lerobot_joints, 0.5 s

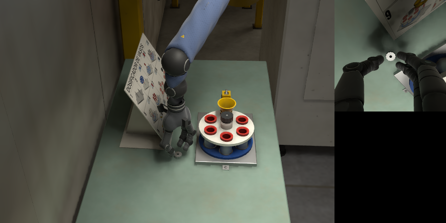R joints 91 17 -118 88 -63 2 -72, 787 -30 868, 0 0 -100, -60 -80 0, 32, tips 0 -28 176, 15 26 178, -15 26 178. Torso joints 823. Base. Camera 567 1257 2009, 15 -79 -60, -99 -17 -3
{"j1.pos": 91.2, "j2.pos": 17.4, "j3.pos": -117.5, "j4.pos": 88.4, "j5.pos": -63.0, "j6.pos": 1.7, "j7.pos": -72.1, "grip.pos": 21, "thumb_x.pos": 0.0, "thumb_y.pos": -28.1, "thumb_z.pos": 176.4, "index_x.pos": 15.2, "index_y.pos": 26.4, "index_z.pos": 177.8, "middle_x.pos": -15.2, "middle_y.pos": 26.3, "middle_z.pos": 177.8, "t1.pos": 823.2, "forward.pos": 0.0, "left.pos": 0.0, "turn_left.pos": 0.0}

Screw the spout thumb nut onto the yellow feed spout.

{"j1.pos": 90.8, "j2.pos": 17.3, "j3.pos": -117.7, "j4.pos": 88.1, "j5.pos": -62.7, "j6.pos": 1.4, "j7.pos": -72.3, "grip.pos": 22, "thumb_x.pos": 0.0, "thumb_y.pos": -28.9, "thumb_z.pos": 176.7, "index_x.pos": 15.2, "index_y.pos": 28.0, "index_z.pos": 178.1, "middle_x.pos": -15.2, "middle_y.pos": 27.8, "middle_z.pos": 178.1, "t1.pos": 823.2, "forward.pos": 0.0, "left.pos": 0.0, "turn_left.pos": 0.0}
